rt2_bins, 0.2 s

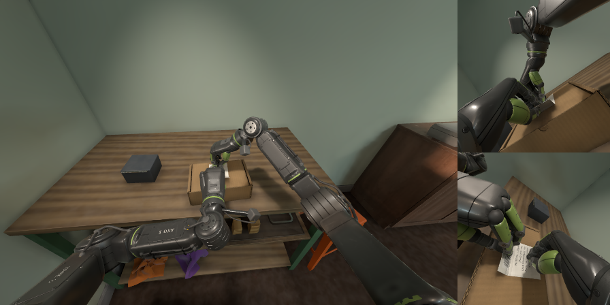R 563 40 94, 2 12 -99, 20 97 12, 0, tips 15 48 122, 23 52 125, 4 49 124, -13 51 122, -27 53 109. L 493 37 107, 74 6 -67, -67 -5 -74, 0, tips 15 -39 124, 21 -51 126, 4 -52 124, -13 -49 122, -28 -50 110. Base. Head 0 37. Camera 109 0 512, 80 0 -61, 0 -100 0

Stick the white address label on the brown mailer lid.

0 128 128 128 128 128 128 255 128 128 128 128 128 128 128 128 128 128 128 128 128 128 128 128 129 130 128 128 128 238 128 132 128 129 122 129 128 124 128 128 125 128 127 125 128 128 128 128 128 128
